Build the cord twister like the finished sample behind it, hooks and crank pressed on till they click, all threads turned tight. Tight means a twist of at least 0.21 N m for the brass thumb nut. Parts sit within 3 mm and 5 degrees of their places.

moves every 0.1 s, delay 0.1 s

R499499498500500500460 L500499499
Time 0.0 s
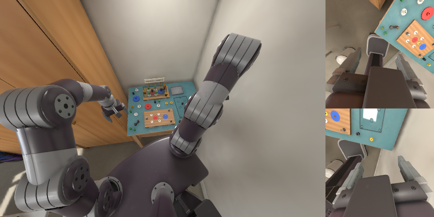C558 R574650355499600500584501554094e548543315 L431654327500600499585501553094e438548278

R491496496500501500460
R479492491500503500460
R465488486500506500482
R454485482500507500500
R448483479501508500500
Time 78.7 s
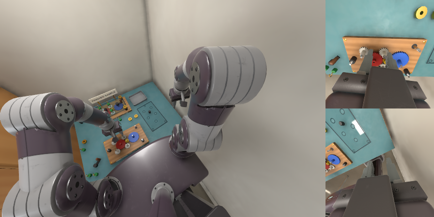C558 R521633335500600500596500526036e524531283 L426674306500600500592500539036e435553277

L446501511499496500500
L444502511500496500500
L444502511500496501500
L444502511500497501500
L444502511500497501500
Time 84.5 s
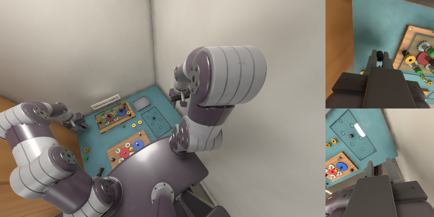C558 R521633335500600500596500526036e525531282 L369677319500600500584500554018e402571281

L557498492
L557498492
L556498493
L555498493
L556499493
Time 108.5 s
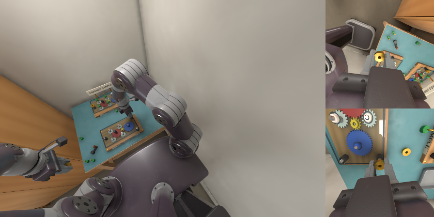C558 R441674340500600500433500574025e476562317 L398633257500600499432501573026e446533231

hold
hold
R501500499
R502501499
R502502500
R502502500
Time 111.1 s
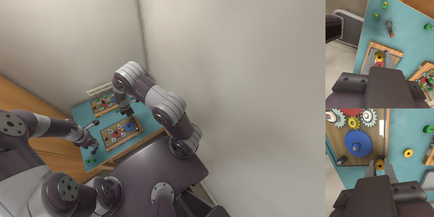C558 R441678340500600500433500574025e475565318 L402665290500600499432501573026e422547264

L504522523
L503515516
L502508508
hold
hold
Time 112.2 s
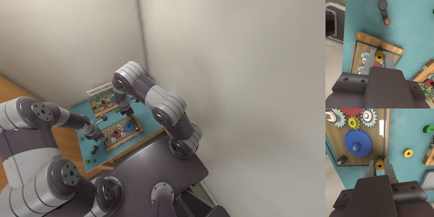C558 R441678340500600500433500574025e475565318 L404677301500600500432500574026e420557275

L501504500
L501503500
hold
R501499500 L501499500
hold
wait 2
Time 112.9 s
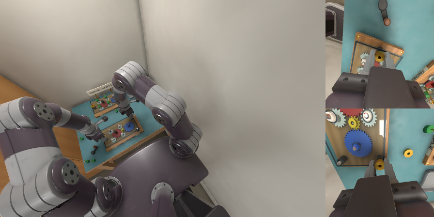C558 R441678340500600500433500574025e475565318 L404678301500600500432500574026e419558276

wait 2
L501499499500510500500
R501500500 L501500499500530500500
R501501500500509500500 L501501499500546501500
R501502500500529500500 L501502499500552501500
R501502500500546500500 L501502499500553500500
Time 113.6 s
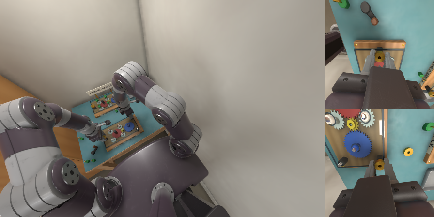C558 R441678341500600500440500580025e475565318 L404679301499600500472500596026e419558276

R501501500500552500500 L501501499500553500500
R501501500500553501500 L501501499500553500500
R501501500500554501500 L501501499500554500500
R501501500500554500500 L501501499500553500500
R501501500500553500500 L501501499500553501500
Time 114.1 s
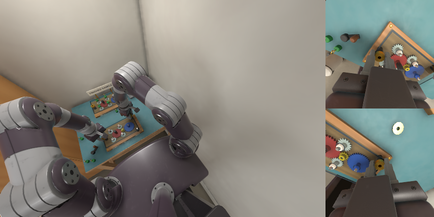C558 R441678341500600500527500596025e475565318 L404679301500600500562500578026e419558276

R501501500501553501500 L501501499500554501500
R501501500501553501500 L501501499500553500500
R501501500500553500500 L501501499499553500500
R501501500500554500500 L501501499500554501500
R501501500500553501500 L501501499500553501500
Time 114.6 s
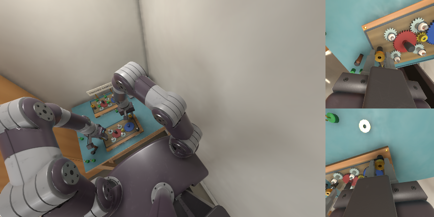C558 R441679341500600500594500534025e475565318 L404679301500600500600500494026e419558276

R501501500500553501500 L501501498500553501500
R501501500500553500500 L501501499499553501500
R501501500500553501500 L500501499499553501500
R501501500501553501500 L500501499500553500500
R501501500501553500500 L500501499500553500500
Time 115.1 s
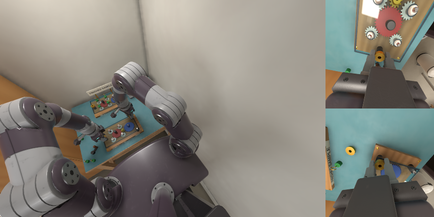C558 R441679341500600500583500444025e475565318 L404679301500600500553500415026e419558276

R501501500500553500500 L500501499500553501500
R501501500500554501500 L501501499500554501500
R501501500501554500500 L501500499500554500500
R501502500501554500500 L501500499500554500500
R501502500501544501500 L501501499500544500500
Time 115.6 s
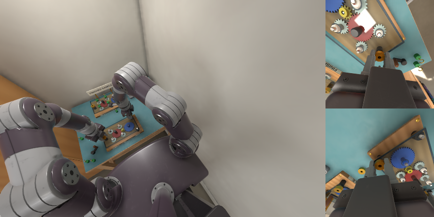C558 R441679340501600499503499400025e475565318 L404679301500600500461500408025e419558276

R501502500501524500500 L501501499500524500500
hold
hold
R501499500500500500500 L501499500500500500500
hold
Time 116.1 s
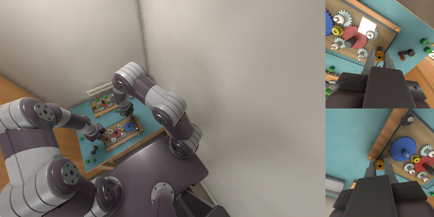C558 R441679341500600500473500404025e475565318 L404679301500600500435500424025e419558276

hold
hold
R501500500500498500511 L501500499500498500511
R501501500500493500500 L501501499500492500500
R501502499500475500500 L501501499500473500500
R501501499501455500500 L501500499500454500500
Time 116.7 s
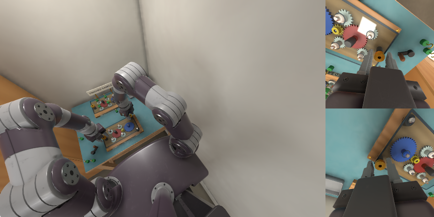C558 R441679341500600499477499403036e475566318 L404679301501600500438500421036e419558276

R501499499501444500500 L501499499500444500500
R501499499500441500500 L501499499500441500500
R501499499500441500500 L501499500500441500500
R501499500500442500500 L500499500500442500500
R500499500500441499500 L500499500500441500500
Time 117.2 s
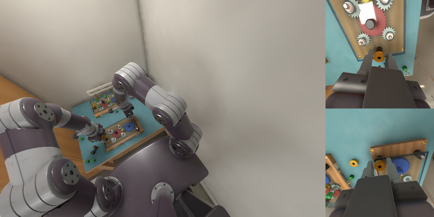C558 R441679340500600500564500423036e475566317 L404679301500600500527500404036e419558276

R500499499500441499500 L501499499500442500500
R500499499500441500500 L501499499500441500500
R501499499500442500500 L501499500500442500500
R501500500500441500500 L501499500500441500500
R501500500500441499500 L501500500500441500500
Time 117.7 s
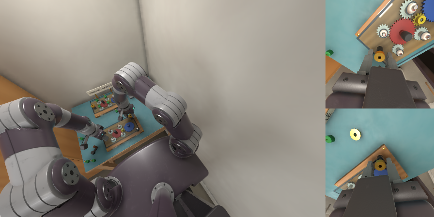C558 R441679340500600500598500518036e475565317 L404679301500600500597500475036e419558276

R501499500500442499500 L500500499500441499500
R501499499500441500500 L500499499501441499500
R501499499500441500500 L501499499500441500500
R501499499500442500500 L501499500500442500500
R500499499500441500500 L501499500500442500500
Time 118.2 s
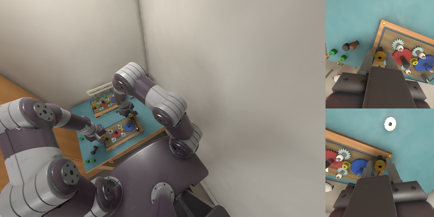C558 R441679340500600500533500594036e475566317 L404679301500600500569500572036e419558276

R500499499500441500500 L501499500500441500500
R501500499501441500500 L501499499500441500500
R501499500501441500500 L500499499500441500500
R501499499500441499500 L501499499500441500500
R501499499500441499500 L501499500500440500500
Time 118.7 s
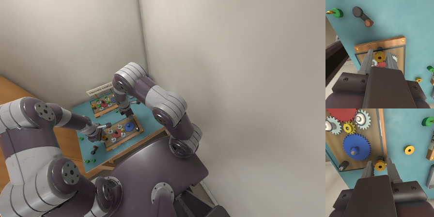C558 R441679340499600500435500576036e475566317 L404679301500600499473500596036e419558276

R501500500500442500500 L501500500501442500500
R501499500500441500500 L501500499501441500500
R500499499500442500500 L501499499500442500500
R500499499500444500500 L501499499500444500500
R501499499500464500500 L501499499500465500500
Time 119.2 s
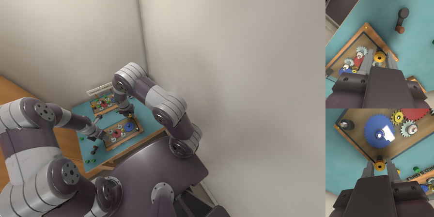C558 R441679340500600499402500481036e475566317 L404679301500600500403500523036e419558276

L501499499500487500500
hold
R501500500 L501499500500500500500
R501500500500500500464 L501499500500500500464
hold
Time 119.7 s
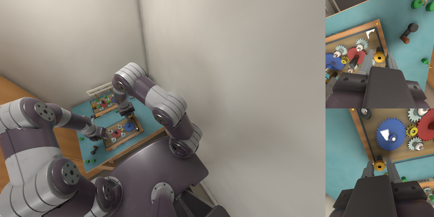C558 R441679340500600499413500451036e475566317 L404679301500600500400500492036e419558276

R500499499
hold
R500499499500504501500 L501500499500504500500
R500499499500524501500 L501500499500524500500
R500499499500545500500 L501500499500545500500
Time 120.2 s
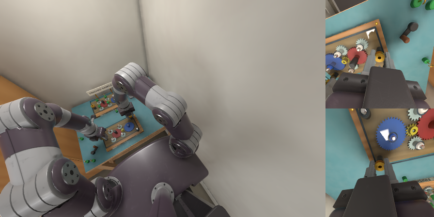C558 R441679340500600499410500456025e475566317 L404679301500600500400500497025e419558276

R500499499500556501500 L501500499500556500500
R500499499500559501500 L501500499500559501500
R500499499500560501500 L501500499500559501500
R500499499500559501500 L501500499500559500500
R500499499500559501500 L501500499500560500500
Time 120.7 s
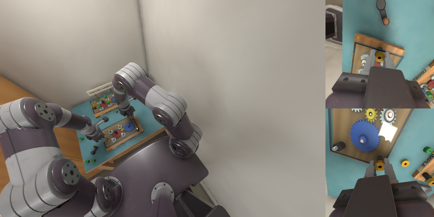C558 R441679340500600499414500552025e475566317 L404679301500600499443500582025e419558276

R500499499501559501500 L501500499500559500500
R501499499501559501500 L501500499500559500500
R501499499500560501500 L501500499501559500500
R501499499500559501500 L501500499501559500500
R501499499500559500500 L501500499500559501500
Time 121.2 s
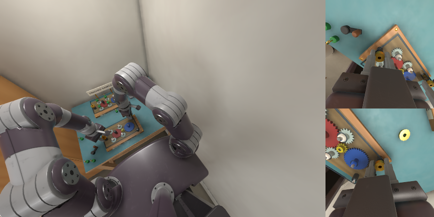C558 R441679340500600500503500600025e475566317 L404679301500600500544500590025e419558276

R501499499500559501500 L501500499500559501500
R501499498500559501500 L501500499500559500500
R501499498500559500500 L501500499500558500500
R501499498500560500500 L501500499500559500500
R501499498500560501500 L501500499500560500500
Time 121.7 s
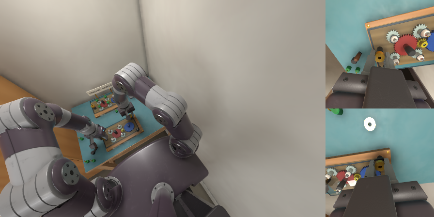C559 R441679340500600500589500546025e475566317 L404679301500600500600500506025e419558276

R500499498500559501500 L501500499501559500500
R500499498500559500500 L501500499501559500500
R500499498500559501500 L501500499500559500500
R500499498500559501500 L501500499500560501500
R500499498500559501500 L501500499500559500500
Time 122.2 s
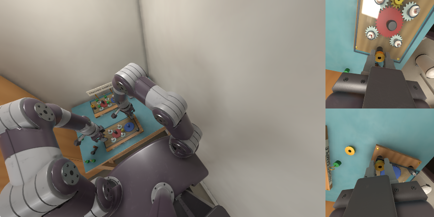C558 R441680340501600500584499445025e475566317 L404679301500600500554500416025e419558276

R500499498500559501500 L501500499500559500500
R500499498501559501500 L501500499501559500500
R500499498501559501500 L500500499500559500500
R500499498501555501500 L500500499500555500500
R500499498500535500500 L500500499501535500500
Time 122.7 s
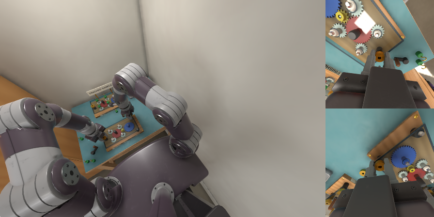C559 R441680340501600500495500400025e475566317 L404679301501600499454500411025e419559276

hold
R500499499500502500500 L501500499500502500500
hold
hold
R501499499500500500500
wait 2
